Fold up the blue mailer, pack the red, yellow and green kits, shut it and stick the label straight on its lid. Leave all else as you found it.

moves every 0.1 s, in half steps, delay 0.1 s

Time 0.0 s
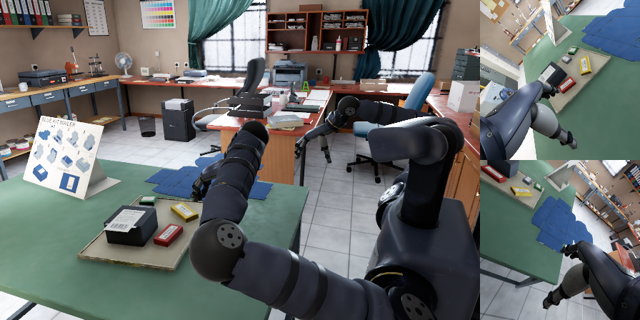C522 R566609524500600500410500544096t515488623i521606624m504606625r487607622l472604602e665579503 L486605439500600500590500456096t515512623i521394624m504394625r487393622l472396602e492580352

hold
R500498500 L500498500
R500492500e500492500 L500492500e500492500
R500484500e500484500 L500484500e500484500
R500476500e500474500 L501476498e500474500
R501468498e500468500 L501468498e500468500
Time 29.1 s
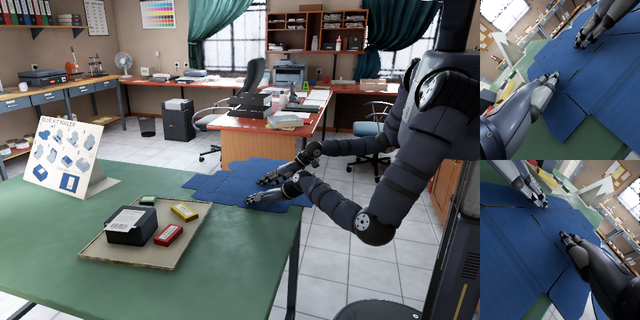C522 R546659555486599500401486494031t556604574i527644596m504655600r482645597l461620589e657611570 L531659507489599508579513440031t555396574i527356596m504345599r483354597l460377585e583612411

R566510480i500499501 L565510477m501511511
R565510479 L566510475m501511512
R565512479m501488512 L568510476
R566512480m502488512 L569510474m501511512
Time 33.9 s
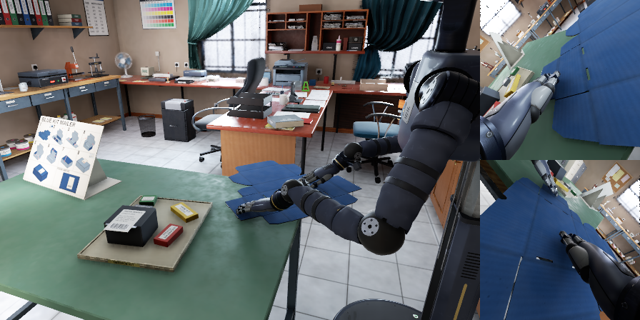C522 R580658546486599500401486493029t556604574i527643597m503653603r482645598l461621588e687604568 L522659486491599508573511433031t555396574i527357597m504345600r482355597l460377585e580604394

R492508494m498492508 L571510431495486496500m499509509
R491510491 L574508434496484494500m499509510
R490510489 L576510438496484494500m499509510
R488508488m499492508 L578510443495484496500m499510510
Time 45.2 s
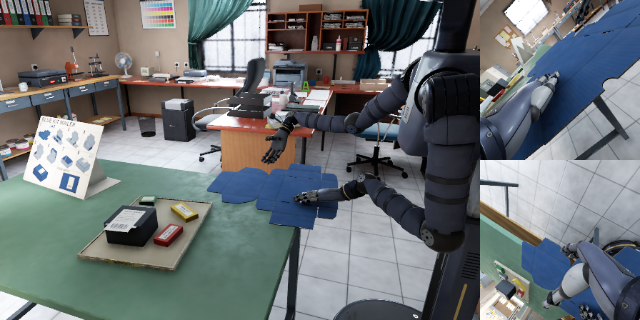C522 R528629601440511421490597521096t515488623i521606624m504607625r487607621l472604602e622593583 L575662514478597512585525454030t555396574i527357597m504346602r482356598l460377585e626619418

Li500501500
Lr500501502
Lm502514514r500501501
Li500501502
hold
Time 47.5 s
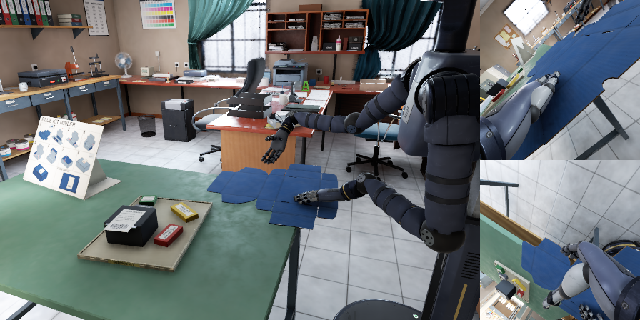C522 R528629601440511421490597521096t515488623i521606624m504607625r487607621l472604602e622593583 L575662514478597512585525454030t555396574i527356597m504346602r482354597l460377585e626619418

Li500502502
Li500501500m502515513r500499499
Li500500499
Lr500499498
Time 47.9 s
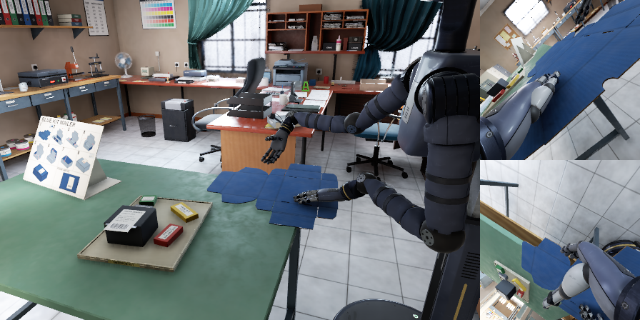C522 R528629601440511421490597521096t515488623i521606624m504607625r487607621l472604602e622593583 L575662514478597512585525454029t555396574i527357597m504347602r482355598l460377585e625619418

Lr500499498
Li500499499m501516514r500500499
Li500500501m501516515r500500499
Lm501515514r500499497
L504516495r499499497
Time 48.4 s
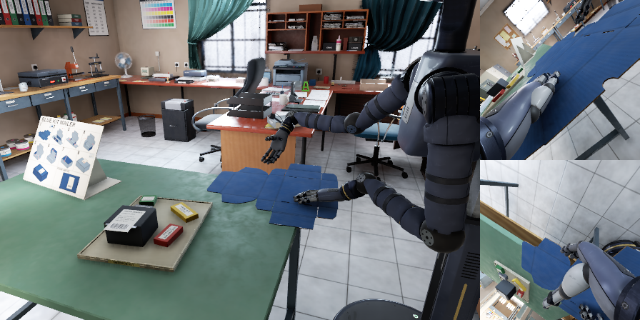C522 R528629601440511421490597521096t515488623i521606624m504607625r487607621l472604602e622593583 L575662514478597512585525454030t555396574i527356596m504347602r483356598l460377585e625619418

Lm501516515r499499496
L501516487r499498495
R496504500 L498514479495502491500r500498494
R486514498500496500500 L492514468r500500501
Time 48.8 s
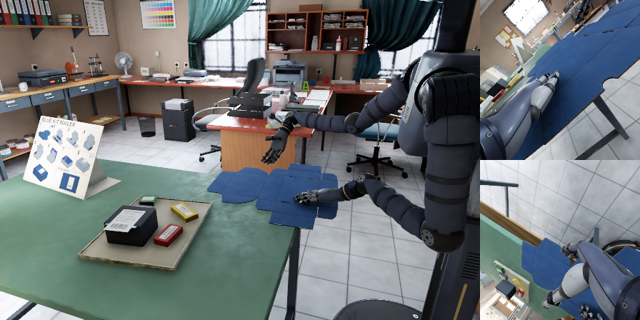C522 R528629601440510421490597521096t515488623i521606624m504607625r487607621l472604602e622593583 L575662514478597512585525454030t555396574i527356597m506346601r482354595l460377585e625619417

R475524493500494500500 L488514459495502491500r500500501
R471538491500494500500 L486516458495502491500m497516515r500501502
R471550491500496500500 L486516463m496516515r500501502
R477550487 L489516471
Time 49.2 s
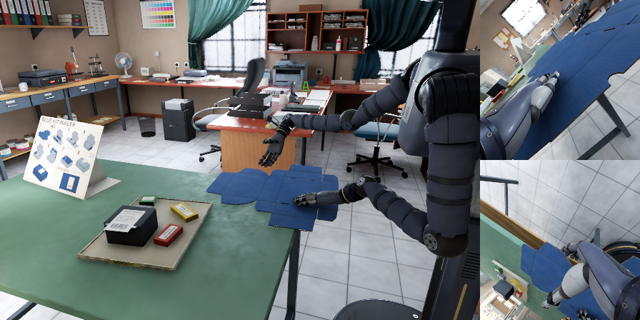C522 R523635600443510419488597520096t515488623i521606624m504607625r487607621l472605602e612586582 L573662508478597513583525451030t555396574i527357597m510347602r482354595l460377585e623619410

R482540481500498500500 L494516480495498491500
R486534478e454454495 L498516484m494516515
R484522473e476484489 Lm493516515
R485512465498500499500e514538480 Lm492516515
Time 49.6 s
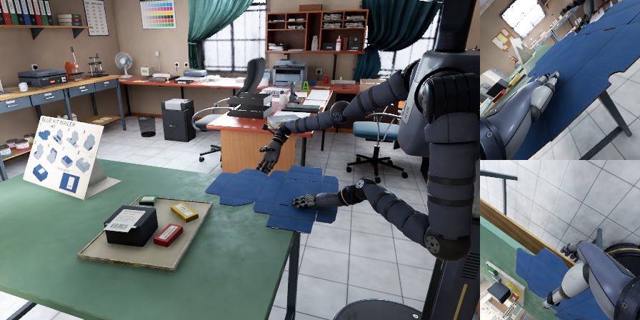C522 R520643596444509418487597519096t515488623i521606624m504607625r487607621l472605602e604579581 L571662506478597513583525450030t555396574i527357597m511347601r482355597l460377585e623618409

R487506461e529556476 Lm491516515
R486500463497502501500e523546478 Lm490517515
R486488467497502503500 Lm490517515
R489478471496500505500 L498516490m489517515
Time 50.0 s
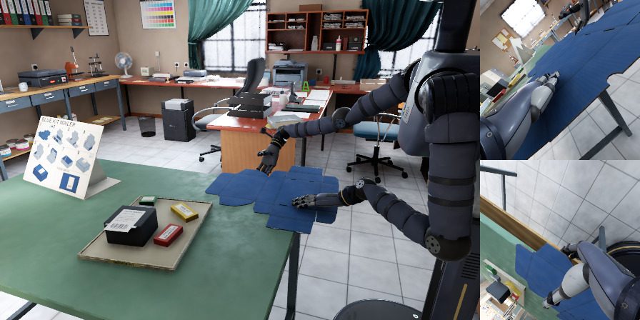C522 R517643588443508418487597518096t515488623i521606624m504607625r487607621l472605602e609589576 L572662506478597513583525450030t555396574i527357597m507347602r482355597l460377585e623618409

R493464481494500504500
R496454494494500504500 Lm492516515
R499452502494500504500i500499501 L499516488
R497454501494500504500 L497516488m495516515
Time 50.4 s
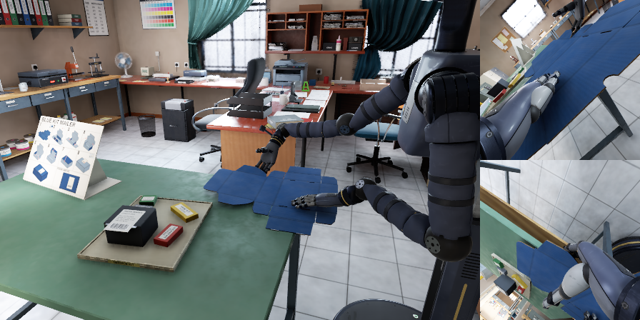C522 R516635585443503418484598515096t515488623i521607624m504607625r487607621l472605602e613593575 L571662506478597513583525450030t555396574i527357597m502347602r482355597l460377585e623618408

R494466493i500497501 L490516478m496515514
R489478482499502502500 L484516467495498491500m496516515e478496477
R486490472 L478516457495500491500m497516515e472494465
R484498467500504500500 L473514453496500489500m497517515
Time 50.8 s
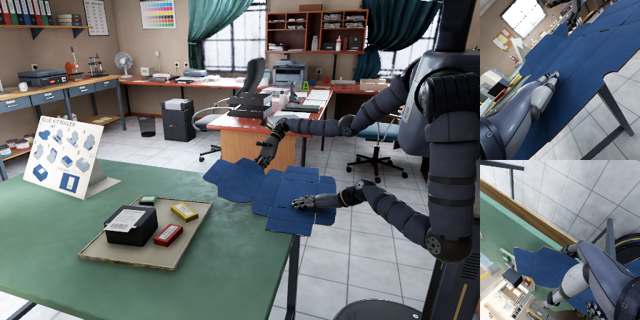C522 R514628583442500418483598512096t515488623i521604625m504607625r487607621l472605602e614595574 L569662502477597513582526449030t555396574i527356596m502346602r482355597l460377585e620617404

R483500466 L472514450496500489500m498517515
R483500466500504500500i500502499 L472516450494500489500
R484500468 L474516451494500489500m498515513
R484502467500504500500i500503499 L473516453495500491500
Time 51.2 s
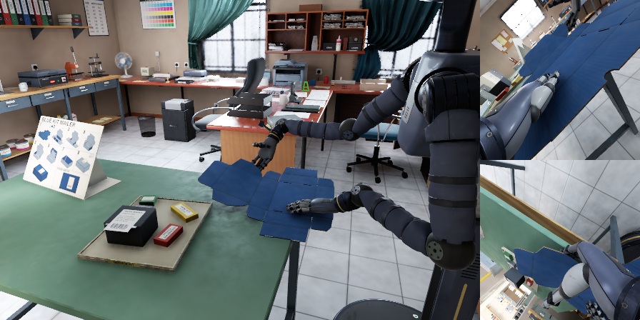C522 R511628576440500420483598513096t515488623i521604625m504607625r487607621l472605602e614598570 L564662494478597513581525447030t555396574i527357597m503347602r482355597l460377585e616615395

R486500474 L477516459495500491500
R491500481 L484516468
R496500489i500501500 L492514479m497515514
R497502497
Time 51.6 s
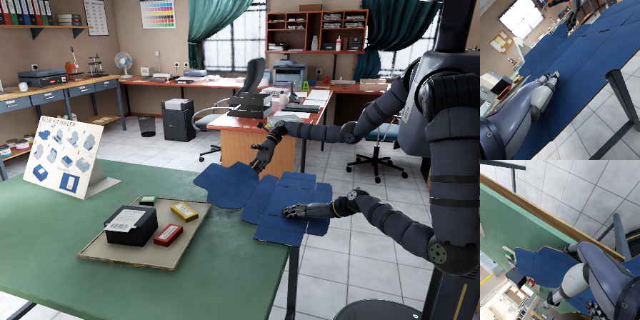C522 R509628571439500421483598513096t515488623i521608623m504607625r487608621l472605602e614600567 L560662488478597514580526446030t555396574i527357597m504347602r482355597l460377585e614612391

Ri500499500r501499500 Lm497515513
Ri500498501 Lm497515514
Rr501498501
Ri500497501r500498501
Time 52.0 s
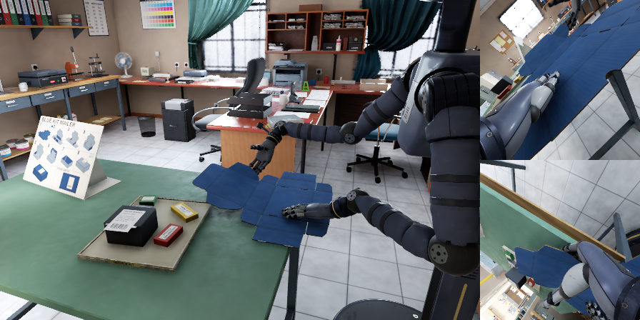C522 R509628570439500421483598513096t515488623i521608623m504607625r488608621l472605602e614599567 L560662487478597514580525446030t555396574i527357597m505347602r482355597l460377585e614612390

L499514493
R497498488501496503500i500497501r500498500
R492496470506490507500
R496486454512480517500
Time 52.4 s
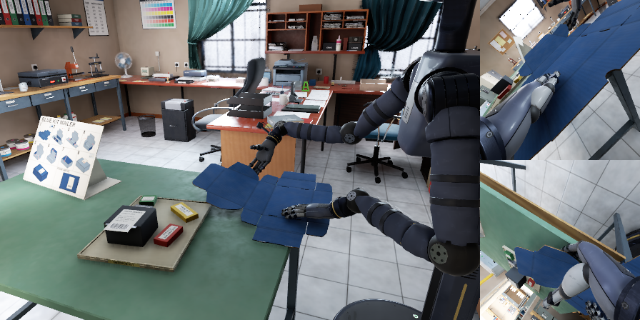C522 R508628569441500420481597514096t515488623i522606624m504607625r488607621l472605602e614600566 L560662487478597514580526446030t555396574i527357597m504347602r482355597l460377585e614612390

R509472447516474527500i499498501
R532460453519472535500r499498501
R556454464520474542500
R571458473523476546500i499497501 Lm499516514
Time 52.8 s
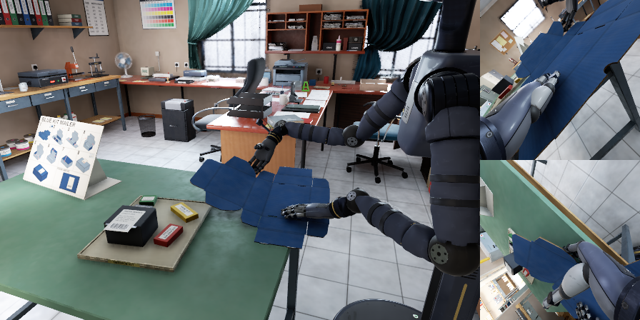C522 R513621560456500410458589521096t515488623i522607624m505608625r488607621l472605602e621605564 L559661487478596514580526447030t555396574i526356596m503346601r482355597l460377585e614612390

R575468475527478547500i499497501m499498501
R574478472529480548500m499497501 L501516494494500489500m500515514
R575488470531484547500 Lm500516514
R575498470531488547500i500498500
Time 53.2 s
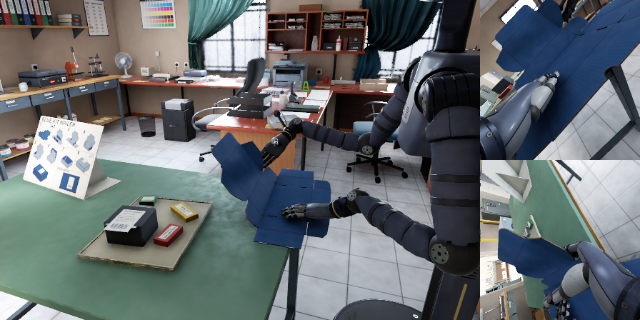C522 R529616555468507406428563529096t515488623i521605624m504607625r488608621l472605602e638613562 L559661487478597514580526446030t555396574i526356596m503347602r482355597l460377585e614612390

R575504470531488547500r499496501 Lm500516515
R572512471533488548500r499496501 Lm500515514
R571520473533488548500i500498500m500498500 Lm501514514
R568530476531486547500i500496502 Lm501515514
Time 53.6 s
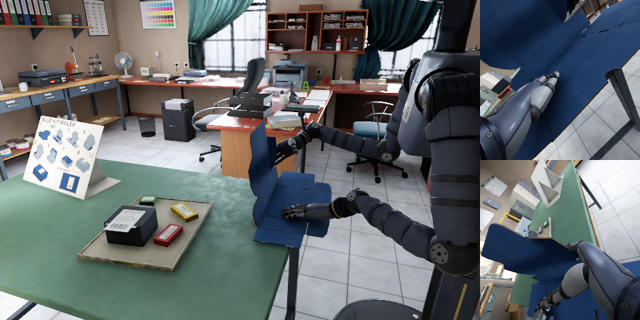C522 R545617549470520407410526534096t515488623i520604624m504606626r487606622l472605602e656617555 L559662487478597514580526446029t555396574i527357597m503348603r482355597l460377585e614612390

R564538476531484547500i500494502 Lm501514514
R557544480532484545500 Lm501514513
R555552481533482543500i500497500
R554558483533482535500i500498500m500501500r501500500 Lm501513513
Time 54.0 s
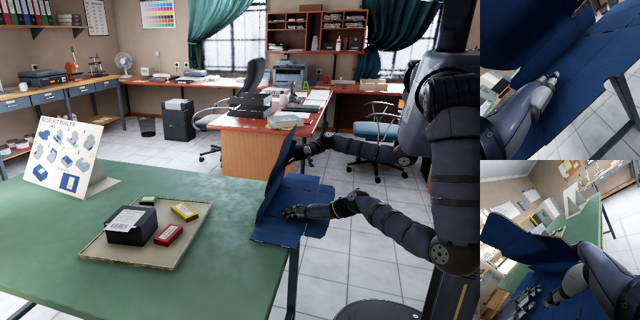C522 R558625545471533410404486526096t515488623i521600626m504605625r487605622l472605602e667618547 L560662487478597514580526447029t555396574i527357597m504347603r482355597l460377585e614612390

R555564481531484523500i500496501 Lm501513512
R549560485527490512500i500495502
R536548488518496504500i499495502r499499501 Lm501513512
R520532494510498498500i500505499 Lm501513512
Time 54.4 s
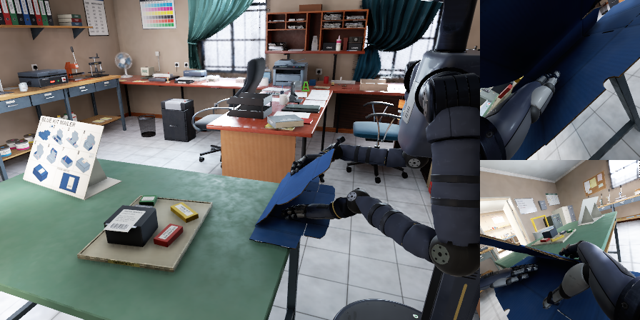C522 R569637542472547416407466512096t515488623i521598627m504607625r489609621l472605602e674617544 L560662487478597514581526447030t555396574i527357597m504347603r482355597l460377585e614612390

R508520497504498495500i500506498r498495502
Ri500506498r497492502
R501510498i500506498m499496501r497490503
Ri500506498m499495501r496489503
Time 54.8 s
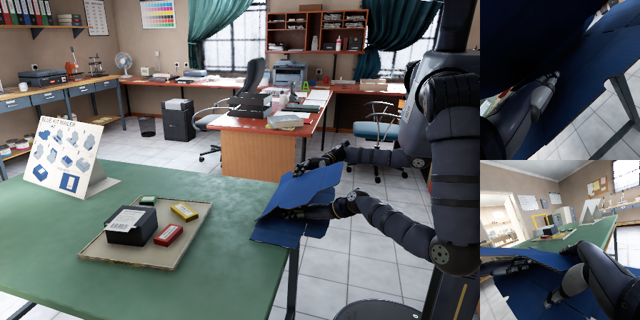C522 R571639541472549418407465511096t515488623i521602626m505610624r490613620l472605602e674617543 L560662487478597514581526447030t555396574i527357597m504347602r482355597l460377585e614612390

Ri500504499m499494501r496488504 Lm501513512
Ri500501500m499493501r496487504
Rr496486504
Rm499493502r496485504
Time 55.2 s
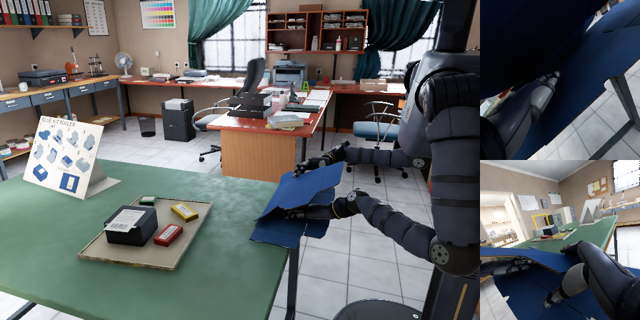C522 R571639541472549418407465510096t515488623i521606624m504609624r489612620l472605602e675617543 L559662487478597514581526447030t555396574i527357597m504347602r482355597l460377585e614612390

Rm499493502r496484504
Rm499493502r496484504
Rm499493501r496484504
R500510500r496484504 Lm501512512
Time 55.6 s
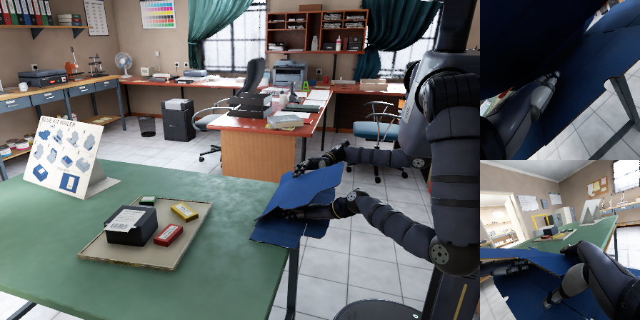C522 R571639541472549418407464510096t515488623i521605625m504607625r488610620l472605602e674617543 L560662487478597514581526447030t555396574i527357597m504347602r482355597l460377585e614612390

R496506500496500494500r496483504
R482490505490500493500
R466470511482502492500
R453456516472506483500m501500500
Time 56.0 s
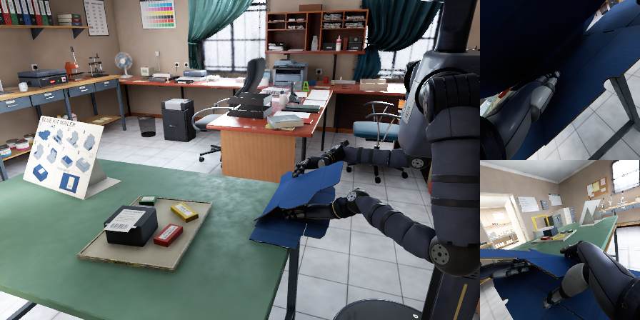C522 R568636542472546416407465512096t515488623i521604625m503602626r486602623l472605602e671618545 L560662487479597514581526447030t555396574i527357597m505347602r482355597l460377585e614612390

R446448517467512472500m501504500r499494501 Lm501513512
R457458513475512473500m501505499
R480480506r499500500
R495496502495502496500r500502500
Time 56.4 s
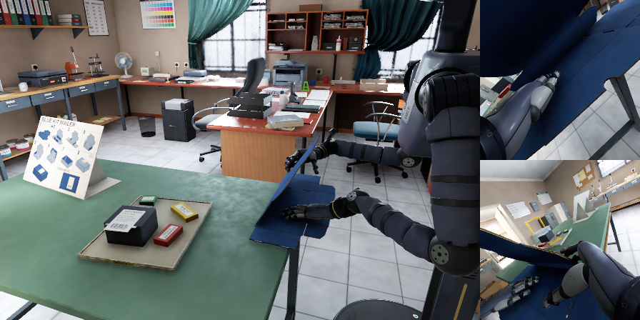C522 R559626544472534410404483523096t515488623i521605625m504605626r484595624l471604602e667618548 L559662487479597514581526447030t555396574i527357597m505347602r482355597l460377585e614612390

Rr500504500
R497502501r500505499
R492498503497502497500r501506499 Lm500512511
R472482509485508480500r501506498
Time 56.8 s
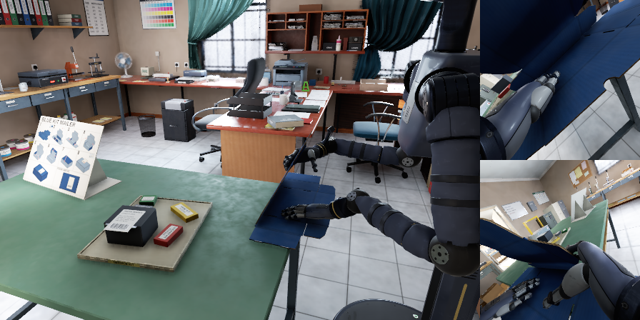C522 R559626545472533410404484524096t515488623i521604625m504606625r485601624l471605602e666618548 L559662487479597514581526447030t555396574i527357597m505347602r482355597l460377585e614612390

R450468514473512462500r502506498
R436462519468514455500r503504498e449494536 Lm500513512
R433468522467514452500r502502499e439492534
R429476525467514452500r501500500 Lm501513513
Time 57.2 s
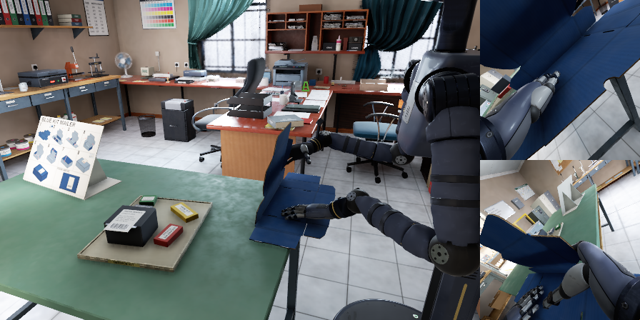C522 R549619548471523407407515532096t515488623i521604625m504606625r487607621l472605602e657617555 L559662487479597514581525447029t555396574i527357597m504347602r482355597l460377585e614612390

R430486530470512456500
R435498547475508467500
R445508567486504478500 Lm501512512
R468514586 Lm500512512
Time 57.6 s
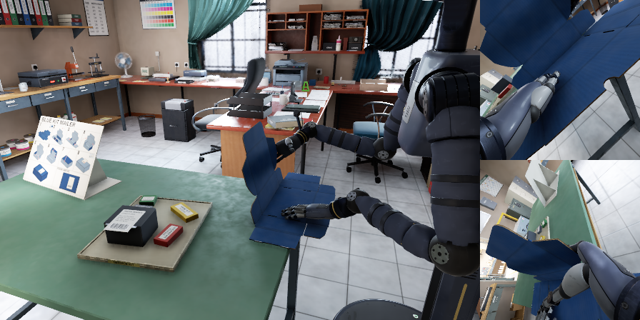C522 R535616556470512405417546532096t515488623i521604625m504606625r488607621l472605602e642612564 L559662487479597514581526447030t555396574i527357597m505347602r482355597l460377585e614612390

R491514593501498498500
R521512575509488509500
R542504548519476517500
R556500521528466526500
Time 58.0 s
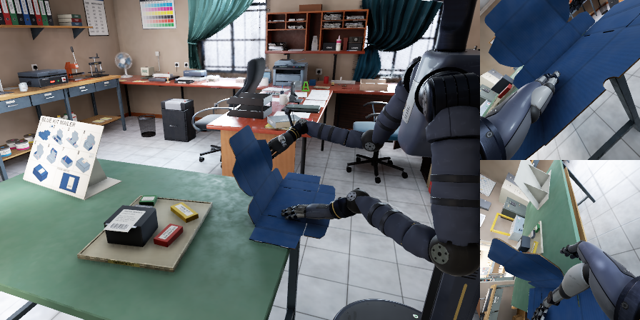C522 R536619572476515404415544528096t515488623i521604625m504606625r488607621l472605602e638607572 L560662487479597514581526447030t555396574i527357597m504347602r482355597l460377585e614612390

R564496505532458530500
R565496497534454531500
R563494498534454531500
R562494499534454531500
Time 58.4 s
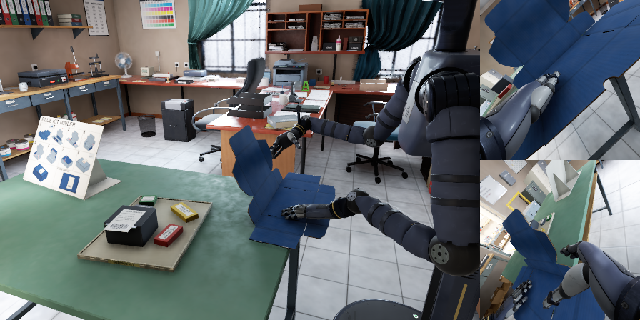C522 R551618573499535406402519508096t515488623i521604625m504606625r488607621l472605602e643605577 L560662487479597514581525447030t555396574i527357597m504346602r482355597l460377585e614612390

R558494498534454531500
R544496491534456531500
R526500481533456533500
R502506466532454530500
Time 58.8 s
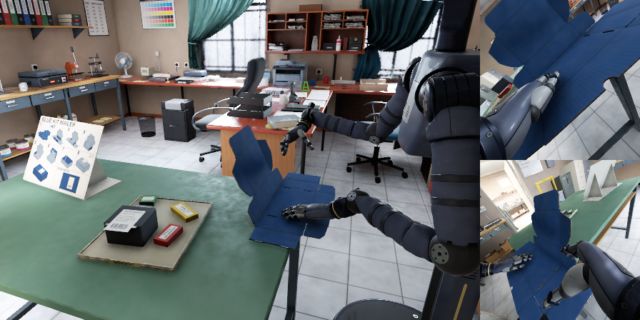C522 R563618573517560422403498478096t515488623i521604625m504606625r488607621l472605602e646603581 L560662487479597514581525447030t555396574i527357597m504346602r482355597l460377585e614612390

R483512455532454530500
R473514448534456531500 Lm501513512
R472514446534456531500
R473512444534456531500
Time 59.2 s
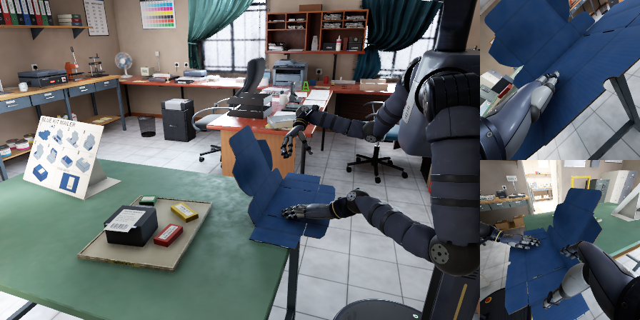C522 R560621564523581447418487445096t515488623i521604625m504606625r488607621l472605602e639602580 L559662487479597514581526447030t555396574i527357597m504347602r482355597l460377585e614612390

R471510443534456531500
R470508440533456533500 Lm501512512
R470506440532456532500
R471508438532456530500
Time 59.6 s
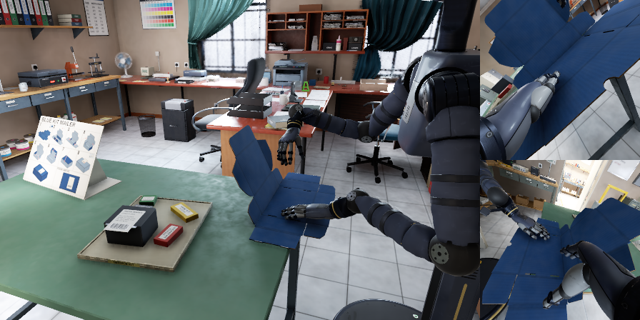C522 R554624552515596476444488418096t515488623i521604625m504606625r488607621l472605602e632601578 L559662487479597514581525447030t555396574i527357597m504347602r482355597l460377585e614612390

R473516439531460529500
R476546447521472521500
R482578457512484512500
R486598467505492504500
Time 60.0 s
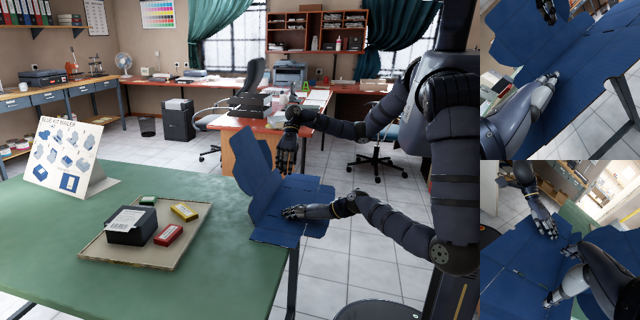C522 R549630541501600497468498405096t515488623i521604625m504606625r488607621l472605602e628603573 L560662487479597514581525447030t555396574i527357597m505346602r482355597l460377585e614612390

R489598475
R493576486
R498552495
R498530499
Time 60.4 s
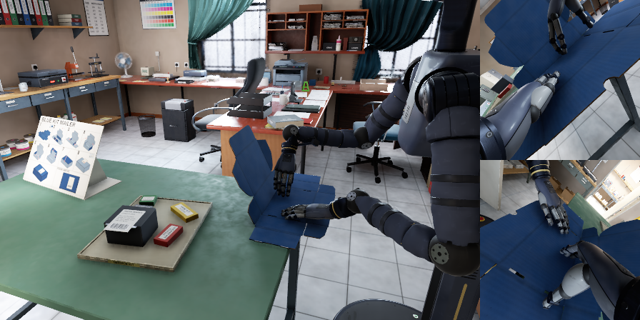C522 R547648536500600498470498405096t515488623i521604625m504606625r488607621l472605602e628606569 L559662487479597514581525447030t555396574i527357597m505346602r482355597l460377585e614612390

R499524502
R499524502 L499514497m500513512
hold
Rm498501502
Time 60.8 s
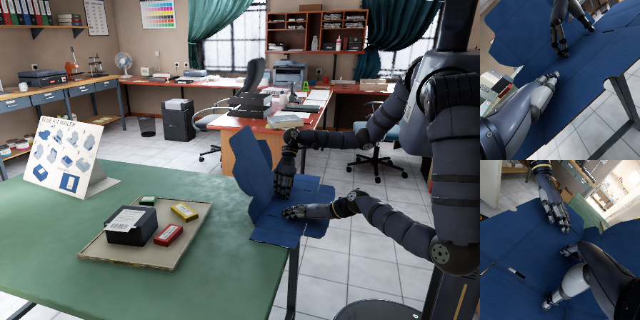C522 R547649536498600497470497405096t515486623i521604625m505605624r488607621l472605602e629606568 L560662487479597514581525447030t555396574i527357597m504347602r482355597l460377585e614612390

Rm498502502
Rt500502501 L499512497
Rt500503501 L499500497
Rm497502502 L503486497
Rt499503501m497503502 L520472500
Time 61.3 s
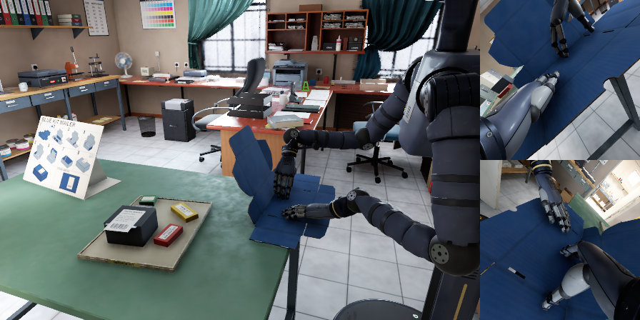C522 R547649536498600497470496405096t516487623i521604625m505605625r488607621l472605602e629606568 L560660487480597513581524446029t555396574i527357597m504349604r482355597l460377585e613612390

L547468504m501510509e518498495
L583476507e547500497
L609486507499498497500m500494495e574498501
Rt499503501m496503500 L623492510m499489490e589494503
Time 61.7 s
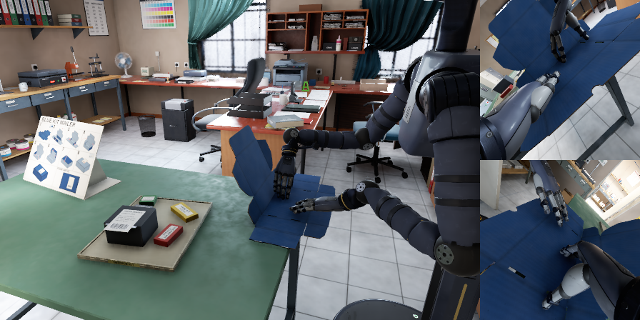C522 R547649536498600496470496405096t516487623i521604625m505605626r488607621l472605602e629606568 L573655487482598512582521446023t555396574i527357597m505360614r482355597l460377585e623612389

Rm496504500 L624494512e592486506
Rt499503501 L623498514m500493493e588482509
Rm496504500 L615506517e577482513
Rt499503501 L593528527e557492524
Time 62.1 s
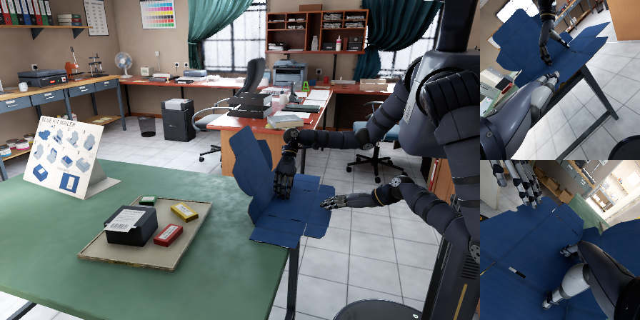C522 R547649536498600497470496405096t515487623i521604625m505606626r488607621l472605602e629606568 L601654490482598512582521447029t555396574i527357597m504348603r482355597l460377585e641608391

L564552533e535502534
L523566532e508512536
Rt499504501 L488564527e487518534
Rm498500501 L459540523e474520528
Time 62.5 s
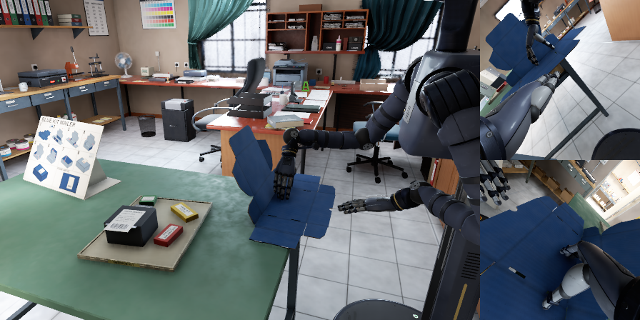C522 R547649536498600497470497405096t515487623i521604625m502609625r488607621l472605602e629606568 L612664496482598511582521447030t555396574i527357597m505347602r482355597l460377585e645610398

Rm499499501 L449512521e473518521
L458482514e483510512
Rm500498501 L476462509e496504505
Rm500497501 L484448506500498500500e501500503
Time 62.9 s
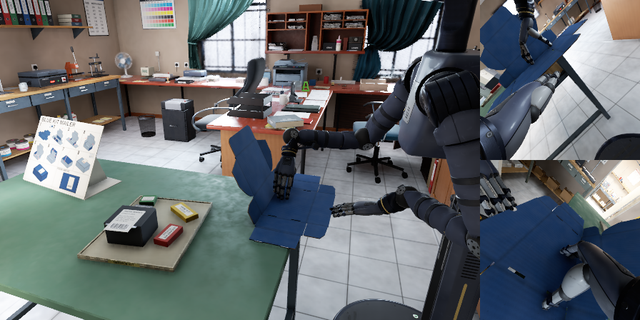C522 R546649536498600497470497405096t516486623i521604625m502609625r488607621l472605602e629606568 L604665499483598511582521447029t555396574i527357597m505348604r482355597l460377585e641613401

Rt498506502 L481440507
Rm501496502 L471440511m499498497
Rm501496502 L460448515
Rm501495502 L447458520m498496496r500498498
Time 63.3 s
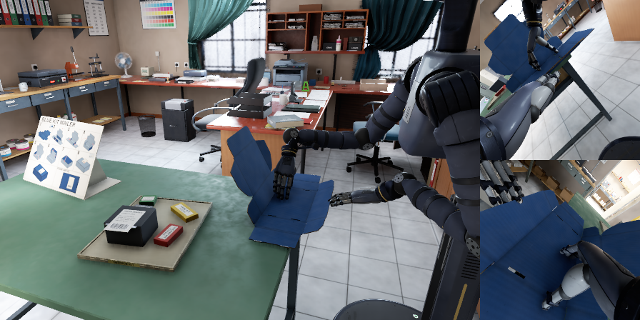C522 R546649536498600498470497405096t516487623i521604625m502609624r488607621l472605602e628606568 L600654501483598511583520447028t555396574i527357597m505351606r482357600l460377585e641613403

L439470523m499495494
Rt497506502m502494503 L435486523m499494493r501497497
L435502523m499494493r501498497e455516526
Rm503493503 L439516523m499492492
